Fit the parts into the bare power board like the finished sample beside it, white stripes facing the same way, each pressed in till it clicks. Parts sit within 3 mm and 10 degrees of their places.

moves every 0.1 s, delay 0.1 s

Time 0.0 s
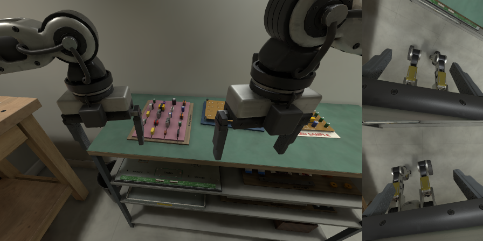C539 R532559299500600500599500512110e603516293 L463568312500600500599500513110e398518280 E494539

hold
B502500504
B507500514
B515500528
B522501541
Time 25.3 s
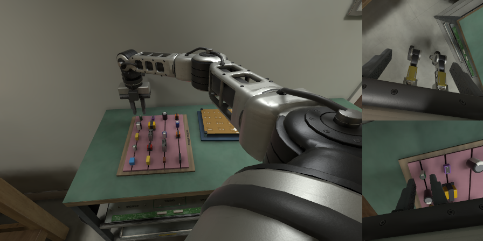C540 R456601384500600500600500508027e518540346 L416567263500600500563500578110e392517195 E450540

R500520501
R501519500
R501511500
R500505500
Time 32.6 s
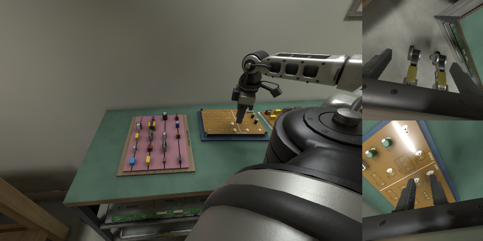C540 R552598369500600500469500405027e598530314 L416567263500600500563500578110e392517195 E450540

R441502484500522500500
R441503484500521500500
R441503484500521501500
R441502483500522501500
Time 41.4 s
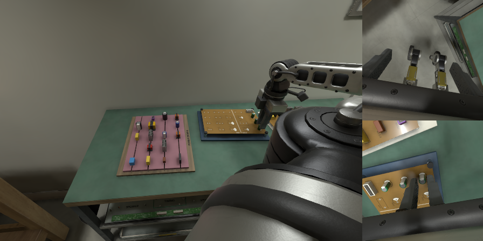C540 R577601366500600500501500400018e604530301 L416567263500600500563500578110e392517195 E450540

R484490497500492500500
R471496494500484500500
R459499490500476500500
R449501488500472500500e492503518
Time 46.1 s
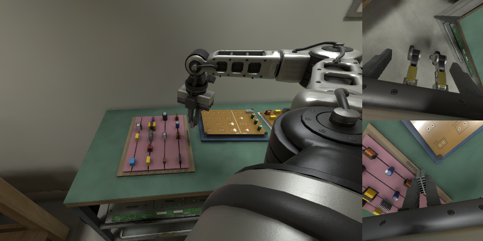C540 R514595362499600500586500450013e579534334 L416568263500600500563500578110e392517195 E450540

R549500531500528499500e518500485
R549500532501528500500e515499487
R550500531501528500500e511499490
R550500531500527499500e508500494
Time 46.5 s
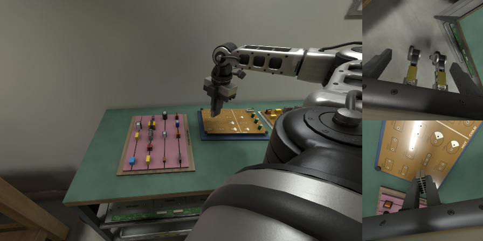C540 R536594376499600500557500418013e587532327 L416567263500600500563500578110e392517195 E450540

R549500531500527499500
R544500528501527500500
R539501524501526500500
R530508518500520499500
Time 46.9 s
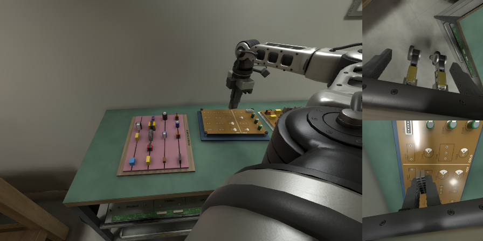C540 R557594389499600500519500402013e589533325 L416567263500600500563500578110e392517195 E450540

R520516513500514499500
R510519508
R504516503500502500500
R501509501
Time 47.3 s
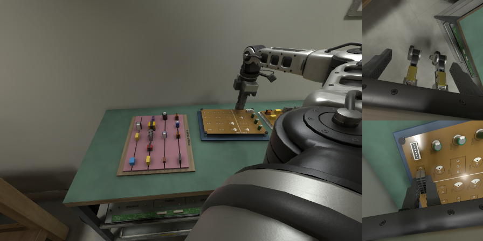C540 R564601394500600500502500400013e587533327 L416567263500600500563500578110e392517195 E450540

R500503500
hold
hold
R500501500
R499503500
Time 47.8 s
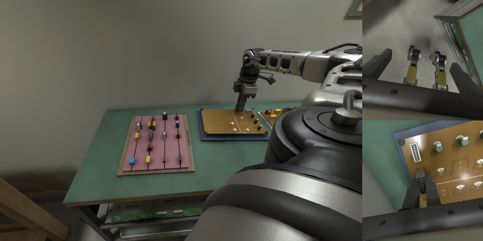C540 R564602394500600500501500400013e587533327 L416567263500600500563500578110e392517195 E450540

R499504500
R500504500
hold
R500501500
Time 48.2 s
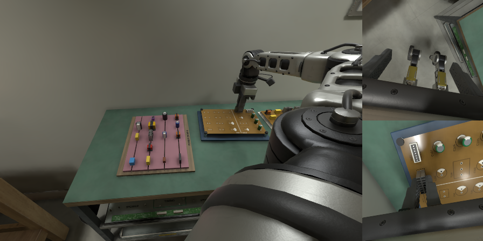C540 R564604394500600500501500400013e586533328 L416567263500600500563500578110e392517195 E450540

hold
hold
R500509500
R500517500
R500519500
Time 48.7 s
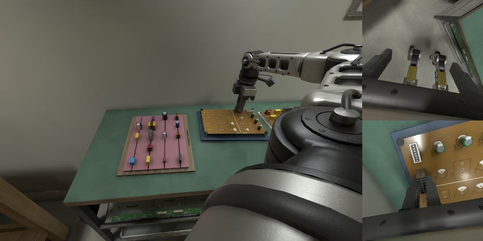C540 R564604395500600500501500400013e586533329 L416567263500600500563500578110e392517196 E450540

R500518500
R500508500
R500499500
R500497500500500500500
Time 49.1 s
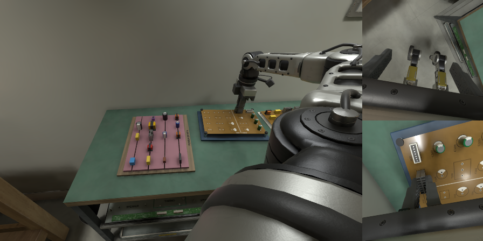C540 R564604395500600500501500400013e586533328 L416568263500600500563500578110e392517195 E450540

hold
hold
hold
R500497500500500500510
R500497500500500500506
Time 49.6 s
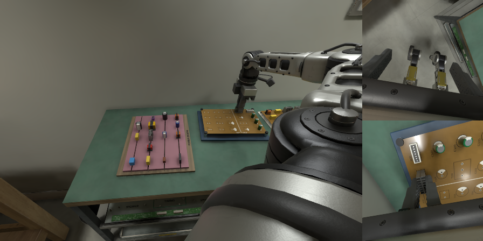C540 R564604394500600500501500400013e586533327 L416567263500600500563500578110e392517195 E450540

hold
hold
R500499499
R500489499
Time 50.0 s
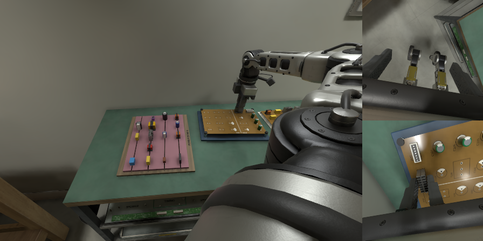C540 R564603394500600500501500400019e586533327 L416567263500600500563500578110e392517195 E450540

R499481500500499500511
R492485498500495500500
R483494495500489500500
R470499491500477500500
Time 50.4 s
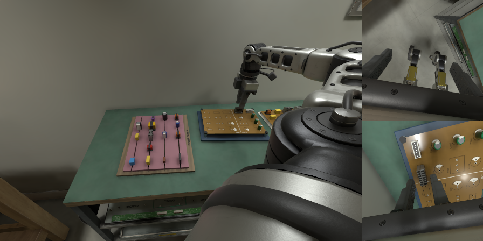C540 R563598394500600500504500400030e587532327 L416567263500600500563500578110e392517195 E450540

R457500487500467500500
R446500484500462500500
R441501482500461500500
R439503481499461500500
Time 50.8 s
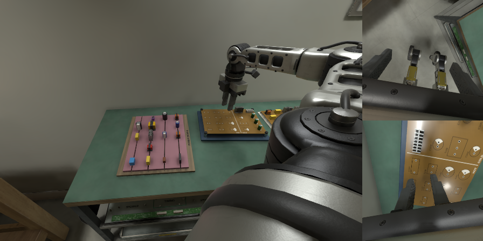C540 R545597389500600500547500412030e585532329 L416567263500600500563500578110e392517195 E450540

R439504481499461500500
R439505481500460500500
R440505482500461501500e470504520
R446504484500463500500e469502519
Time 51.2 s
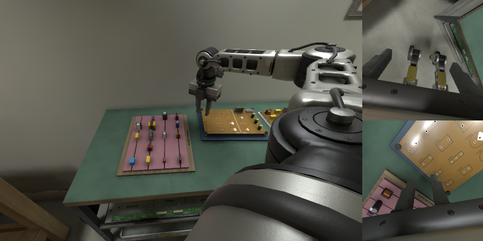C540 R519599380500600500589500455030e575535336 L416567263500600500563500578110e392517195 E450540

R454504486500467500500e472502515
R468505490500476500500e479502510
R480504494500485501500
R491503497500493501500
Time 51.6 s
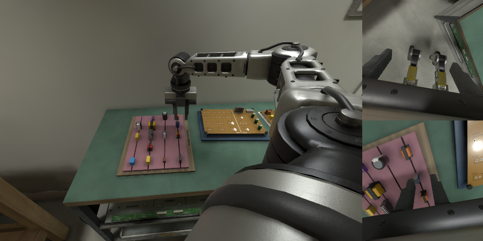C540 R499601374501600500600499502030e563536343 L416567263500600500563500578110e392517195 E450540

hold
R500500500
hold
R500501501
R500509500
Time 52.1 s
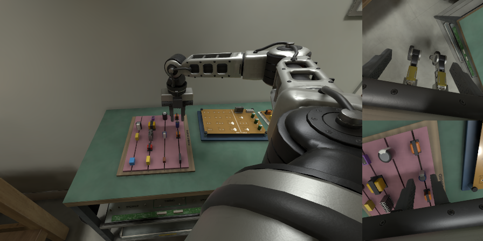C540 R496601373500600500600500508030e562536343 L416567263500600500563500578110e392517195 E450540

R500516500
R500516500
R500511500
R500505500
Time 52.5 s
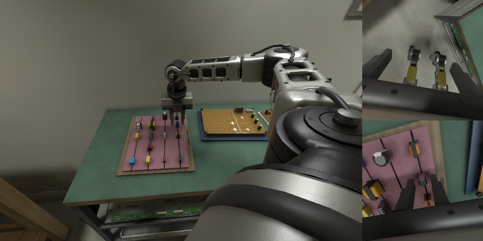C540 R496607373500600500600500508030e561537344 L416567263500600500563500578110e392517195 E450540

hold
hold
R500500500500500500470
hold
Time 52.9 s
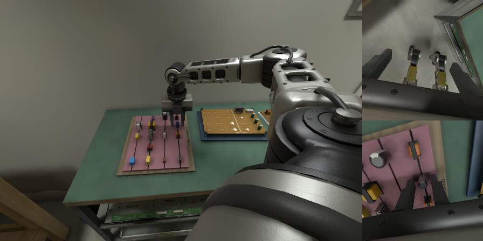C540 R496608373500600500600500508030e561537344 L416567263500600500563500578110e392517195 E450540

hold
hold
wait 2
R500489500
R502478500
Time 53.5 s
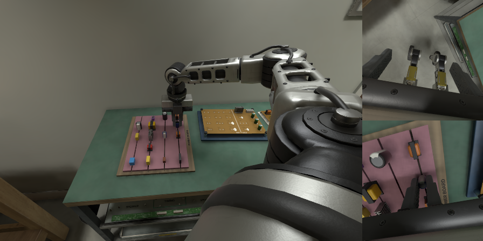C540 R496608373500600500600500508014e561537344 L416567263500600500563500578110e392517195 E450540

R507473501500505500500
R515476503499511500500
R529481505499522500500
R542487507500531500500
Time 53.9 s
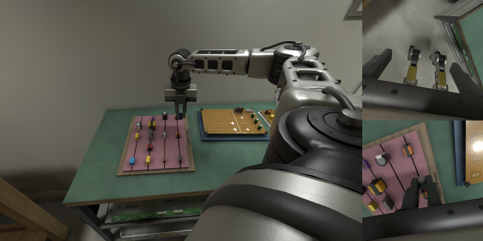C540 R501597374500600500600500496014e565535342 L416567263500600500563500578110e392517195 E450540

R551493509500536500500
R557499509500538500500
R559501509500538499500
R559500510500538499500
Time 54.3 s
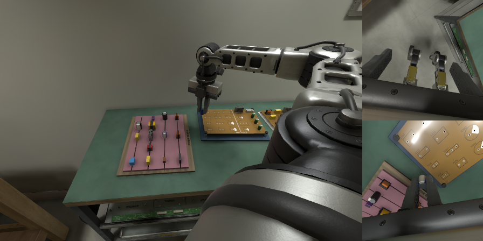C540 R524594378500600500583500444014e579534334 L416567263500600500563500578110e392517195 E450540

R559500510500538500500
R558500510500537500500e522500479
R554500509500536499500e517502483
R546501508500535499500
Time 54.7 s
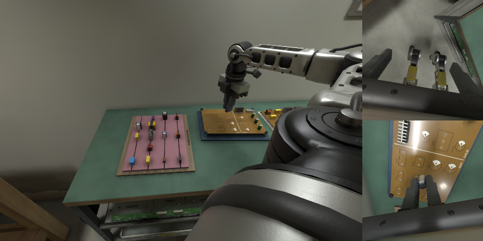C540 R550594382500600500539500408014e590532324 L416567263500600500563500578110e392517195 E450540

R535509506500528500500
R524516504500519500500
R513518502500510500500
R505516501
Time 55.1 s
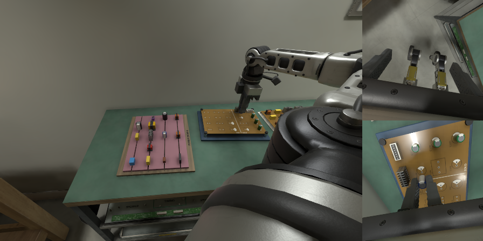C540 R564599385500600500502500400014e593533320 L416567263500600500563500578110e392517195 E450540

R501509500
R500503500
hold
hold
R500501500
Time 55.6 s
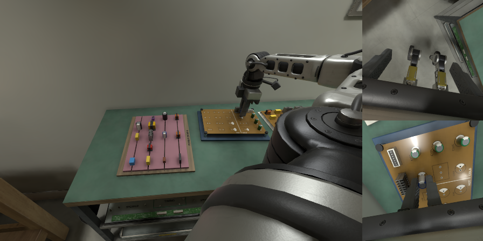C540 R564602385500600500501500400014e593532320 L416567263500600500563500578110e392517195 E450540

R500503500
R500504500
R500504500
hold
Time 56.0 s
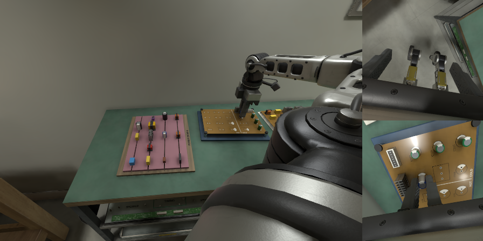C540 R564604385500600500501500400014e593532320 L416567263500600500563500578110e392517195 E450540

R500501500
hold
hold
R500509500
R500517500
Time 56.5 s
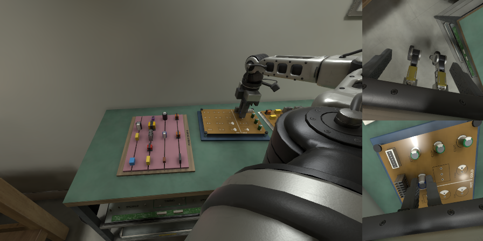C540 R564605385500600500501500400014e593533321 L416567263500600500563500578110e392517195 E450540

R500518500
R500517500
R500508500
R500499500
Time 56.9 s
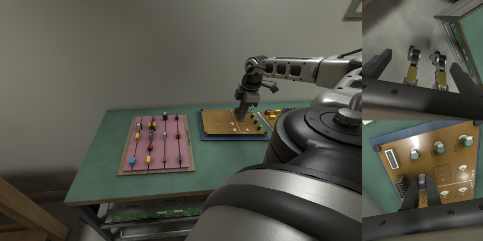C540 R565605386500600500501500400014e593532322 L416568263500600500563500578110e392517196 E450540

R500497500
R500496500
hold
hold
R500496500500500499510
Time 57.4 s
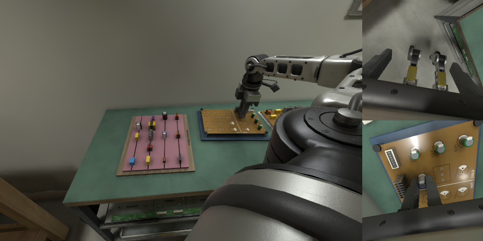C540 R564605385500600500501500400014e593532320 L416567263500600500563500578110e392517195 E450540

R500496500500500499507
R500496500500500500500
hold
R500500500
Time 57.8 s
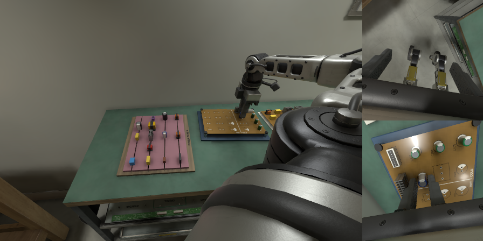C540 R564604385500600500501500400021e593532321 L416567263500600500563500578110e392517195 E450540

R500490499e502503499
R499481499500499500521e503503497
R493484499500496500500
R484492498500492500500
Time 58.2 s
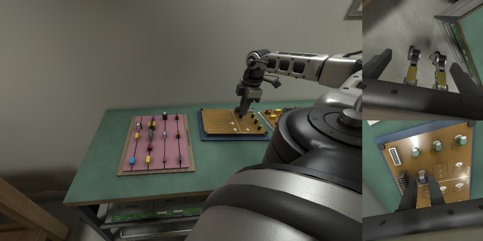C540 R564599385500600500502500400033e594533320 L416567263500600500563500578110e392517195 E450540

R470498496500484500500
R457500494500476500500
R447500493500472500500
R441501492500471500500
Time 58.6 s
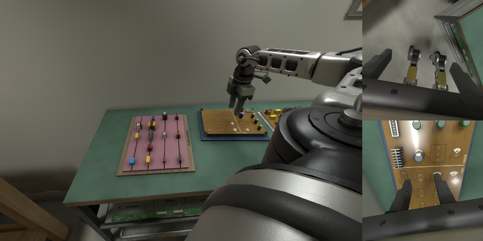C540 R552598383500600500525500403042e591533323 L416567263500600500563500578110e392517195 E450540

R439502491500471500500
R439502491500472500500
R440503492500472500500
R440503492500471500500
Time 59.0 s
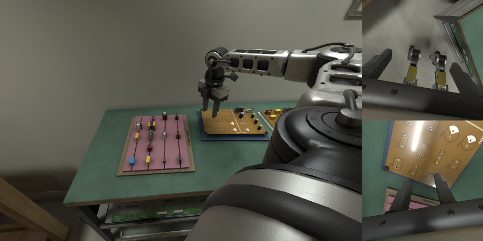C540 R526598379500600500564500423042e580534333 L416567263500600500563500578110e392517195 E450540

R439503492500471500500
R439503492500471500500
R440504491500471500500e454501519
R441503491500472501500
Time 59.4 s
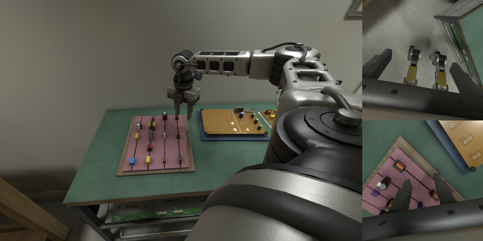C540 R499599375501600500591500458042e563536343 L416567263500600500563500578110e392517195 E450540

R447502493500474501500
R456503494500476500500
R468503496500482500500
R480503497500489501500
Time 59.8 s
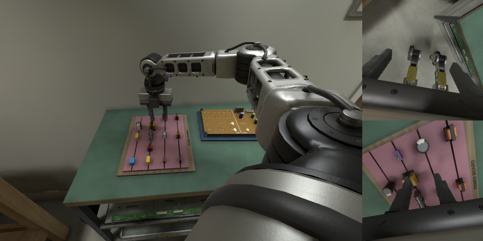C540 R476601372501600500600499498042e543537348 L416567263500600500563500578110e392517195 E450540

R491502499500495501500
hold
R500500500
hold
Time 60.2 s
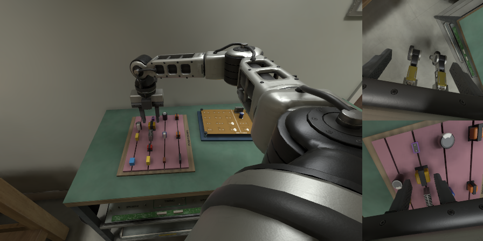C540 R470602371500600500600500508042e538537348 L416567263500600500563500578110e392517195 E450540

R500502500
R500509500
R501516500
R501516500
R500511500
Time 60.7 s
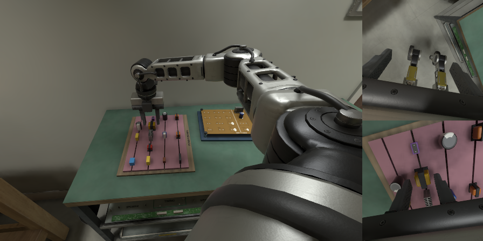C540 R470605371500600500600500508042e538539348 L416567263500600500563500578110e392517195 E450540

R500506500
hold
hold
R500499500500500500460
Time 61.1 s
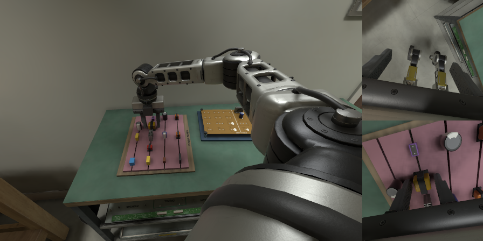C540 R470609371500600500600500508042e538540348 L416567263500600500563500578110e392517195 E450540

R500499500500500500460
R500500500500500500473
hold
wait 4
R500489500
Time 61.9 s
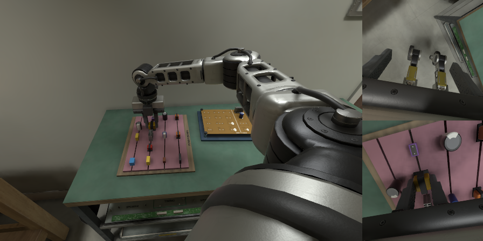C540 R471609371500600500600500508027e538540348 L416567263500600500563500578110e392517195 E450540

R501478500
R507473500500503500500
R515475500500508500500
R529481501500516500500
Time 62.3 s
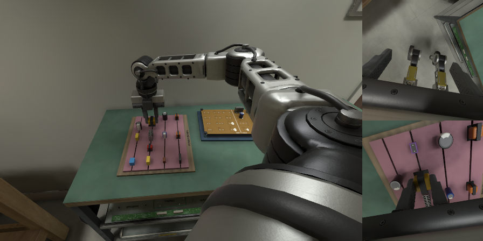C540 R472601371500600500600500506027e540537348 L416567263500600500563500578110e392517195 E450540

R542487502500523500500
R551493502499527500500
R556498502499528500500
R559501502500528499500
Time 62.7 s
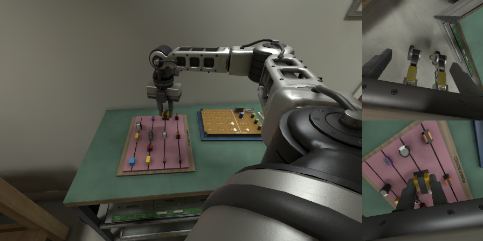C540 R489595372499600500597501475027e556535345 L416567263500600500563500578110e392517195 E450540

R560500502500528499500
R559500502500528500500
R559500502500528500500
R559500503500528500500
